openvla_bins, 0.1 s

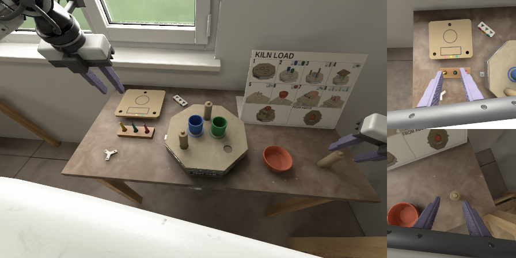R 469 72 441, 17 37 91, 83 45 -33, 57. L -257 -127 454, -2 33 94, 100 -3 3, 42. Base. Camera 524, 0 -60 -80

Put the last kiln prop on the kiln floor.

130 129 131 128 129 128 113 128 128 128 128 128 128 84 128 128 128
